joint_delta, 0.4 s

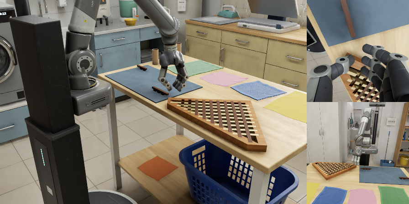R joints 11 12 -15 128 -7 42 -12, 446 -178 82, 6 -4 -100, 89 -45 8, 15, tips 0 -20 175, 30 19 178, 0 18 178, -30 18 178. Torso joints 753. Base. Camera -572 -1050 612, 65 64 -42, 70 -72 -2

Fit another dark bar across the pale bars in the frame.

R426499568520494477498501t500499500i500500501m500499500r500500501 B500500500
